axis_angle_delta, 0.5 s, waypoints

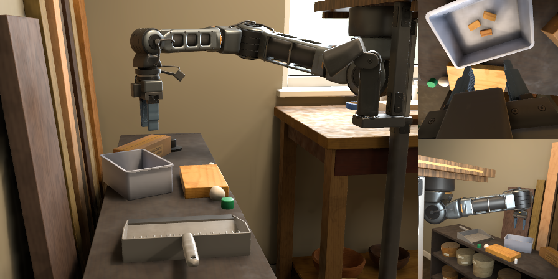R 895 -116 176, 0 1 -100, 29 -96 -1, 52. Camera 893 1190 422, -12 -97 -22, -99 12 0

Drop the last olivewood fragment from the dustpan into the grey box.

done
